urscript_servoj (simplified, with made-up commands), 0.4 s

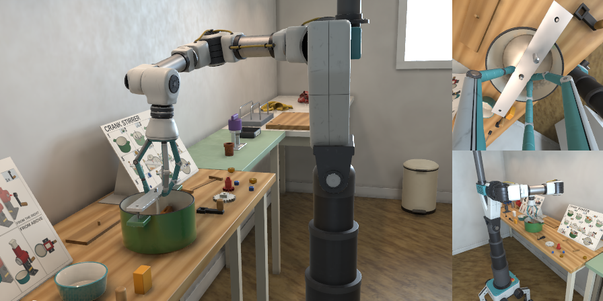R joints 90 27 -101 103 -96 76 77, 450 9 133, 7 5 -100, -100 -1 -7, 27, tips 0 -37 199, 5 9 196, -7 9 195. Torso joints 461. Base. Camera -14 1135 542, 24 -94 -24, -97 -23 -4
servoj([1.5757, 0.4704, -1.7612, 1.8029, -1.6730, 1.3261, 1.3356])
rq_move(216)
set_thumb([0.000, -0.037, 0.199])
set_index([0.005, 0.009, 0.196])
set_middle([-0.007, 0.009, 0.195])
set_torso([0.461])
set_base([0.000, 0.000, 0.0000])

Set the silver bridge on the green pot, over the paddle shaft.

servoj([1.5580, 0.4681, -1.7709, 1.7971, -1.6931, 1.3118, 1.3367])
rq_move(238)
set_thumb([0.000, -0.002, 0.190])
set_index([-0.001, -0.016, 0.188])
set_middle([0.000, -0.013, 0.188])
set_base([0.000, 0.000, 0.0002])
